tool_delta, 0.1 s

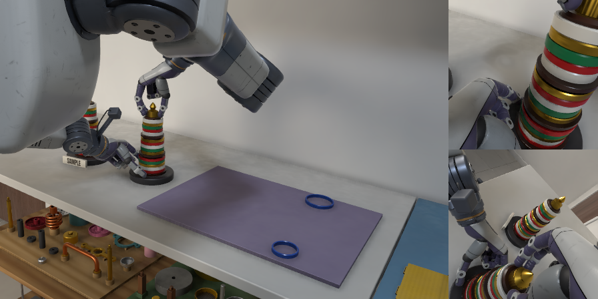R -171 278 1100, 1 100 0, -95 1 33, 30, tips 15 24 124, 24 69 125, 6 70 125, -10 42 63, -21 40 57. L -200 442 1095, 70 70 11, 13 2 -99, 52, tips 22 -2 125, 19 -94 126, 6 -44 73, -10 -40 65, -21 -40 59. Base. Camera 468, 2 32 95, 100 -7 0

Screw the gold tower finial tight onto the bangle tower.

R497502501499500449501t500500500i500501500m500500500r500499501l500500500 L489500508499498498499t493500500i496500500m500500500r500500500l500500500 B500500500
